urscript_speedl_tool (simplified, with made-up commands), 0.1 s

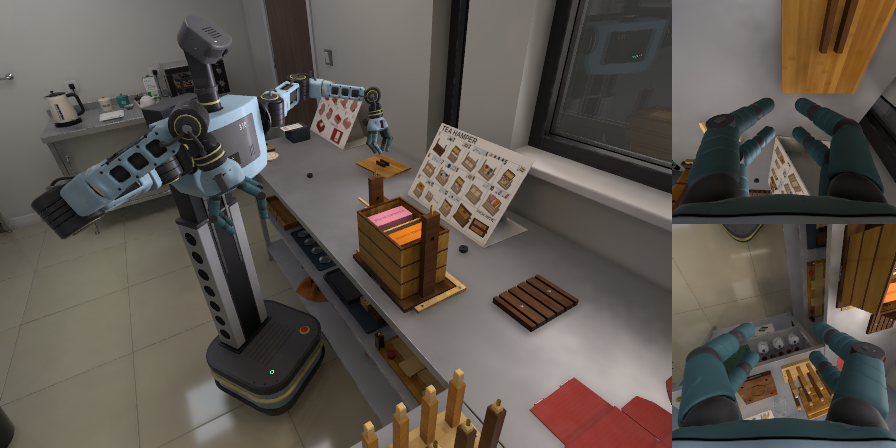R -228 406 678, 24 97 4, 92 -24 32, 59, tips 18 -38 131, 19 38 131, -19 38 131, -19 -38 131. L 137 620 1514, 11 98 -19, 84 2 55, 21, tips 19 19 132, 19 -18 132, -19 -18 132, -19 18 132. Base. Camera 753, -5 54 84, 100 9 0

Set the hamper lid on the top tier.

right: speedl(in_tool([0.000, 0.000, 0.000, 0.00, 0.00, 0.00]), a=5)
right: rq_move(119)
right: set_thumb([0.000, 0.000, 0.000])
right: set_index([0.000, 0.000, 0.000])
right: set_middle([0.000, 0.000, 0.000])
right: set_ring([0.000, 0.000, 0.000])
left: speedl(in_tool([0.161, 0.142, 0.089, -0.01, 0.40, 0.00]), a=5)
left: rq_move(140)
left: set_thumb([0.000, 0.000, 0.000])
left: set_index([0.000, 0.000, 0.000])
left: set_middle([0.000, 0.000, 0.000])
left: set_ring([0.000, 0.000, 0.000])
set_base([0.000, 0.000, 0.00])
